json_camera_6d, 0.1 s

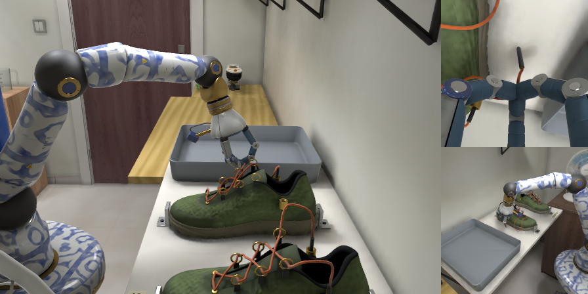R 55 49 950, 35 91 22, 40 -36 84, 0, tips 0 -4 132, 6 5 131, -5 6 132. Base. Camera 1567, 1 -93 -37
{"arm": {"position": [0.055, 0.049, 0.950], "rotation": [-0.847, 0.202, 0.491, 0.403, -0.357, 0.843], "gripper": 0.000, "thumb": [0.000, -0.004, 0.132], "index": [0.006, 0.005, 0.131], "middle": [-0.005, 0.006, 0.132]}, "base": [0.000, 0.000, 0.000]}

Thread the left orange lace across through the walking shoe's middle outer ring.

{"arm": {"position": [0.055, 0.049, 0.951], "rotation": [-0.847, 0.202, 0.492, 0.404, -0.357, 0.842], "gripper": 0.020, "thumb": [0.000, 0.016, 0.114], "index": [-0.014, -0.009, 0.108], "middle": [0.019, -0.011, 0.105]}, "base": [0.000, 0.000, 0.000]}
